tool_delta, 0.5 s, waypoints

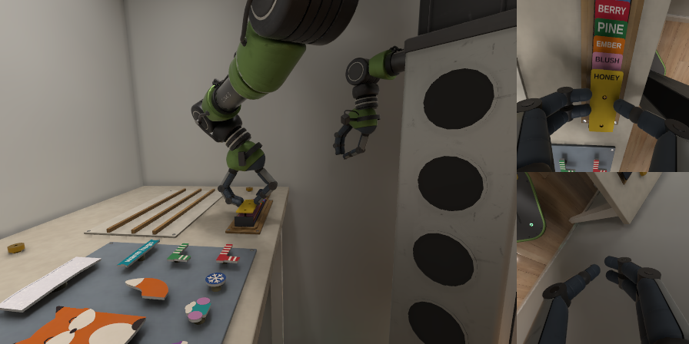R 265 85 815, -31 85 43, -49 -53 69, 6, tips 0 -13 146, 12 11 147, -12 11 147. L -29 183 604, 2 100 0, 99 -2 -17, 27, tips 0 22 129, 12 -22 130, -12 -22 130. Base. Camera 218, -1 17 99, 100 3 0

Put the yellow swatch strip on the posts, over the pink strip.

R500500500500500500499t500500500i500499499m500499499 L500499514500500500485t500494497i500505498m500505498 B500500500
